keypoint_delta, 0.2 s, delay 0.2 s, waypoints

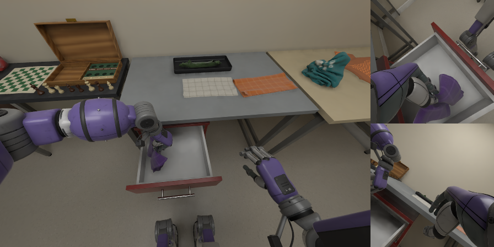R 201 409 135, -19 74 64, -21 -67 71, 34, tips 15 22 125, 21 71 125, 4 72 125, -13 72 122. L -125 526 230, -47 88 -4, -88 -47 -8, 0, tips 15 -38 125, 23 -51 126, 5 -51 126, -13 -47 122. Base. Head -5 55. Camera 1261, 0 82 57, 100 0 0

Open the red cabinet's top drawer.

R500500500501503497499497503t500499500m501501500r500500500 L520520500500500500500500500t504467484i495521489m500511494r500500500 B500500500
